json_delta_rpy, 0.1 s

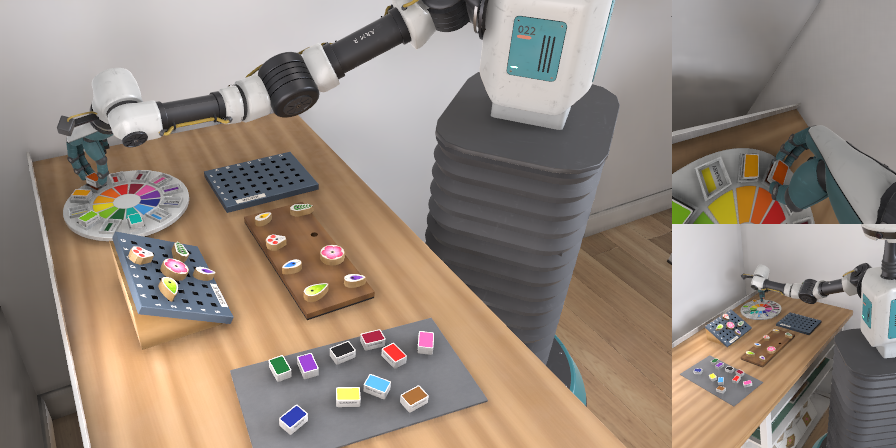R 422 -756 40, 0 0 -100, -14 -99 0, 28, tips 15 25 124, 24 68 125, 6 68 126, -10 42 58, -21 41 53. Base. Camera 1201 128 703, -74 -34 -58, -42 91 1

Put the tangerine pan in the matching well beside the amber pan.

{"arm": {"position": {"x": 0.0, "y": -0.2, "z": -1.8}, "grip": 0.14}}
